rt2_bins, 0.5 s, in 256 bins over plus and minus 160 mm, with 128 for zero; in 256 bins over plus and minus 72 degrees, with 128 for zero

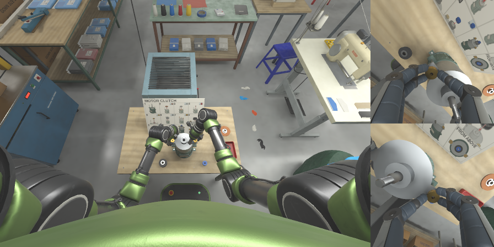R 428 -62 942, 0 0 -100, 67 -74 0, 17, tips 0 -18 145, 12 16 146, -12 17 147. L 429 80 941, 0 0 -100, 75 -66 0, 17, tips 0 18 145, 12 -16 146, -12 -16 146. Base. Head 0 63. Camera 97 1 1824, 45 0 -89, 0 -100 0

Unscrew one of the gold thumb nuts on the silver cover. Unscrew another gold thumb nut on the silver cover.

0 129 127 129 128 127 27 195 128 123 128 128 133 128 128 133 128 127 127 129 128 129 27 195 128 133 129 128 123 129 128 123 128 128 128 128 128 128
